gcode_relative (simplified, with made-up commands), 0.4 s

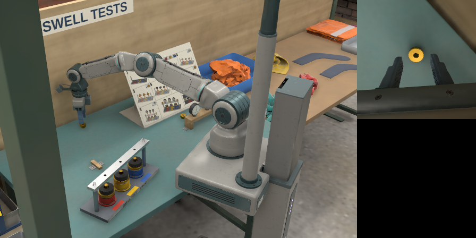R 768 -15 888, 0 0 -100, 48 -88 0, 45. Base. Camera -413 1325 1967, 39 -76 -53, -88 -47 2

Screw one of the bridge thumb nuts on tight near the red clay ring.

G91 G1 X0.0 Y0.3 Z-28.1
